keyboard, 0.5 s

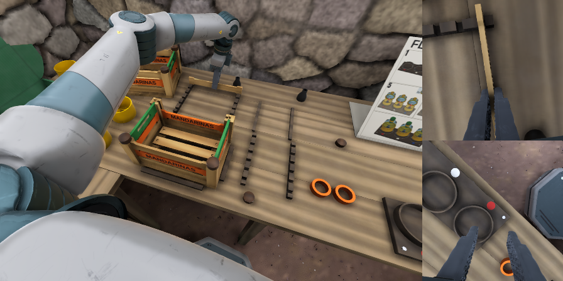R 534 342 52, 0 100 0, -96 0 -29, 46. L 17 528 709, -14 99 5, 31 0 95, 7. Base. Head 24 53. Camera 560, 0 80 59, 100 0 0

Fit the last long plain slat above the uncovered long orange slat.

L> a23 r73 s71 k3 j1 x7
